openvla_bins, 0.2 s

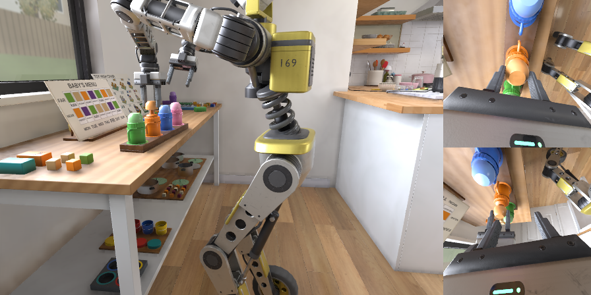R -178 -269 1119, -20 93 -32, 98 17 -12, 70. L -274 -171 1064, 0 97 26, 95 8 -29, 47. Base. Camera 1061, 0 -97 -26

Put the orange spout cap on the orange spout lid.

128 128 128 128 128 128 163 128 140 130 128 128 128 103 128 128 128
